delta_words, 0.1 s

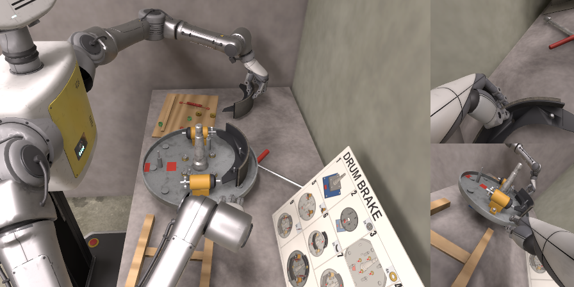R 26 725 473, 0 100 1, 11 -1 99, 39, tips 31 105 101, 29 155 105, 5 166 110, -19 156 105. L 161 722 1158, -16 99 5, -93 -17 33, 3, tips 17 -40 134, 26 -59 136, 7 -59 135, -11 -45 61. Base. Camera 804, 0 65 76, 100 0 0

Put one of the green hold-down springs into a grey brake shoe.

R left 1 near 1 tipaway 0 close 2t500500500i500500500m500499501r500500501 L left 13 up 28 near 26 tipaway 1 cw 10 close 3t507453471i493524487m497521487r500499499 B500500500
